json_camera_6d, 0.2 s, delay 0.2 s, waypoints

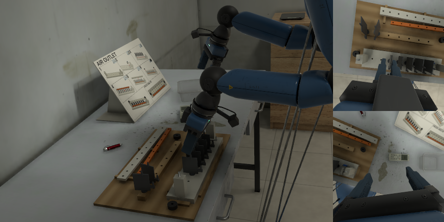R 145 -144 1388, -30 81 51, -18 -57 80, 94. L 64 104 1068, -27 82 51, 38 -40 83, 17. Base. Camera 645, -10 -91 -39
{"right": {"position": [0.145, -0.144, 1.388], "rotation": [-0.939, -0.146, -0.313, -0.177, -0.574, 0.800], "gripper": 0.094}, "left": {"position": [0.064, 0.104, 1.068], "rotation": [-0.885, -0.418, 0.205, 0.382, -0.400, 0.833], "gripper": 0.017}, "base": [0.000, 0.000, 0.000]}

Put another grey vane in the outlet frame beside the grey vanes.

{"right": {"position": [0.144, -0.145, 1.389], "rotation": [-0.937, -0.152, -0.315, -0.179, -0.564, 0.806], "gripper": 0.094}, "left": {"position": [-0.024, 0.123, 1.056], "rotation": [-0.817, -0.476, 0.325, 0.526, -0.387, 0.757], "gripper": 0.017}, "base": [0.000, 0.000, 0.000]}
